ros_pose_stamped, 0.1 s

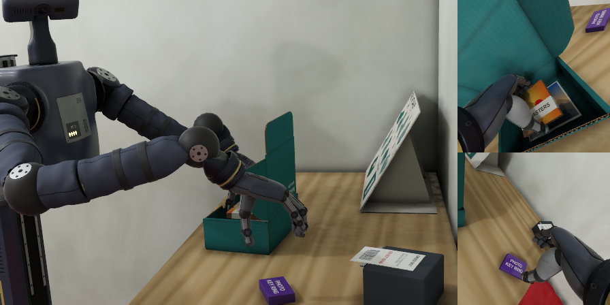R 693 -306 121, 11 6 -99, 89 45 12, 76, tips 15 1 124, 21 92 125, 4 92 125, -12 92 121, -28 94 107. L 572 -3 70, 1 0 -100, -99 11 -1, 90, tips 15 9 123, 21 -96 125, 4 -96 126, -13 -95 121, -28 -92 108. Base. Camera 943 -1356 510, -29 93 -21, 96 28 -6
right_pose: {position: {x: 0.6932, y: -0.3059, z: 0.1208}, orientation: {x: 0.524, y: 0.850, z: 0.053, w: 0.033}}
right_gripper: {position: 0.0756}
right_thumb: {thumb_x: 0.0146, thumb_y: 0.0013, thumb_z: 0.1244}
right_index: {index_x: 0.0209, index_y: 0.0919, index_z: 0.1255}
right_middle: {middle_x: 0.0038, middle_y: 0.0919, middle_z: 0.1253}
right_ring: {ring_x: -0.0125, ring_y: 0.0924, ring_z: 0.1215}
right_little: {little_x: -0.0277, little_y: 0.0944, little_z: 0.1072}
left_pose: {position: {x: 0.5721, y: -0.0032, z: 0.0695}, orientation: {x: -0.666, y: 0.746, z: -0.003, w: 0.005}}
left_gripper: {position: 0.0895}
left_thumb: {thumb_x: 0.0149, thumb_y: 0.0085, thumb_z: 0.1234}
left_index: {index_x: 0.0208, index_y: -0.0962, index_z: 0.1255}
left_middle: {middle_x: 0.0037, middle_y: -0.0958, middle_z: 0.1256}
left_ring: {ring_x: -0.0130, ring_y: -0.0950, ring_z: 0.1215}
left_little: {little_x: -0.0277, little_y: -0.0924, little_z: 0.1079}
base: {forward: 0.0000, left: 0.0000, turn_left: 0.000}

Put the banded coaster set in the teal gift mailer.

right_pose: {position: {x: 0.6926, y: -0.3058, z: 0.1214}, orientation: {x: 0.523, y: 0.850, z: 0.054, w: 0.033}}
right_gripper: {position: 0.0760}
right_thumb: {thumb_x: 0.0147, thumb_y: 0.0010, thumb_z: 0.1243}
right_index: {index_x: 0.0209, index_y: 0.0921, index_z: 0.1254}
right_middle: {middle_x: 0.0037, middle_y: 0.0921, middle_z: 0.1253}
right_ring: {ring_x: -0.0124, ring_y: 0.0926, ring_z: 0.1214}
right_little: {little_x: -0.0276, little_y: 0.0940, little_z: 0.1071}
left_pose: {position: {x: 0.5720, y: -0.0025, z: 0.0440}, orientation: {x: -0.666, y: 0.746, z: -0.006, w: 0.006}}
left_gripper: {position: 0.0750}
left_thumb: {thumb_x: 0.0139, thumb_y: -0.0225, thumb_z: 0.1254}
left_index: {index_x: 0.0206, index_y: -0.0768, index_z: 0.1265}
left_middle: {middle_x: 0.0040, middle_y: -0.0851, middle_z: 0.1253}
left_ring: {ring_x: -0.0127, ring_y: -0.0900, ring_z: 0.1217}
left_little: {little_x: -0.0277, little_y: -0.0927, little_z: 0.1086}
base: {forward: 0.0001, left: 0.0000, turn_left: 0.000}
